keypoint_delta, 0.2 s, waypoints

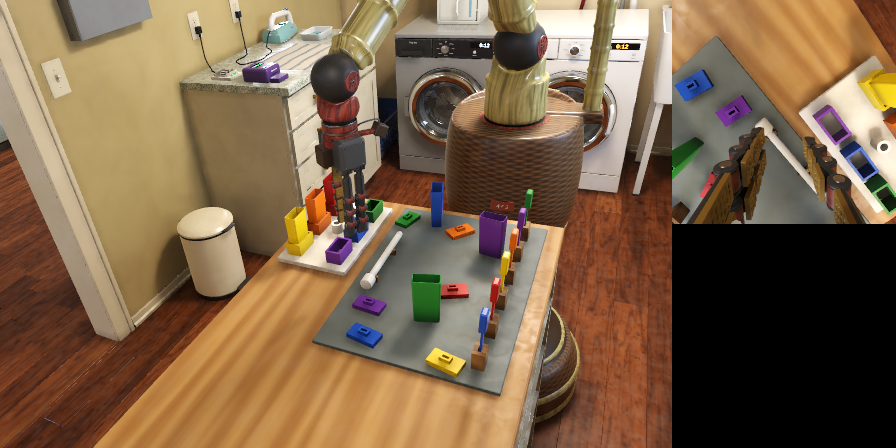R -30 548 901, 0 100 0, -47 -1 88, 42. Base. Camera 708, -5 53 85, 100 10 0

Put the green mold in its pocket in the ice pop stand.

R545500454486500493517501504 B500500500
